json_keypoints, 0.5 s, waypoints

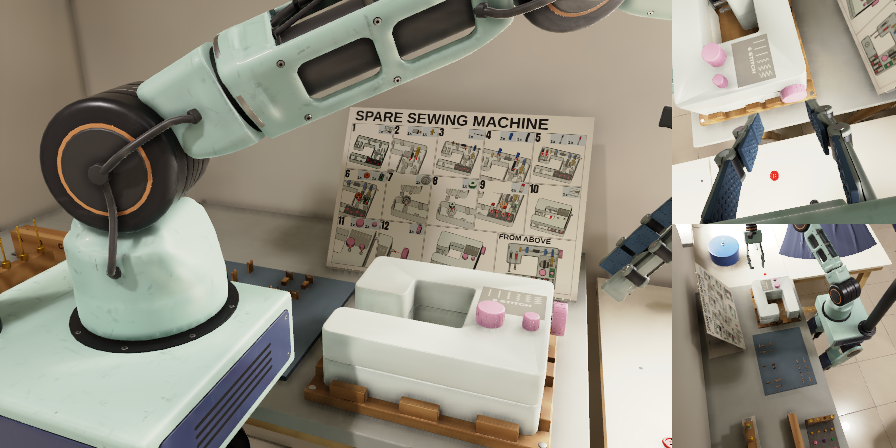R 356 -415 144, 0 55 -83, 100 0 0, 56. Base. Camera -327 -325 449, 86 35 -37, 37 -93 -2
{"arm": {"points": [356.2, -481.6, 243.5, 317.7, -415.2, 143.7, 394.0, -415.1, 143.5]}, "base": [0.0, 0.0, 0.000]}

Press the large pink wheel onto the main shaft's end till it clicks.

{"arm": {"points": [347.2, -479.1, 265.7, 308.9, -417.1, 163.1, 385.2, -417.1, 162.9]}, "base": [0.0, 0.1, 0.000]}
